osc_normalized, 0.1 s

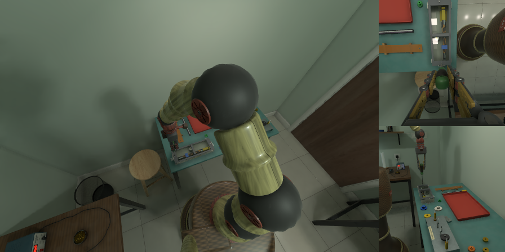R 435 220 964, -2 -1 -100, -98 -22 2, 31. Base. Camera 45 183 1741, 55 -8 -83, -15 -99 0

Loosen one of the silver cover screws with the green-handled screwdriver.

[0.010, 0.007, 0.000, 0.000, -0.005, 0.350, 1.00, 0.000, 0.000, 0.000]
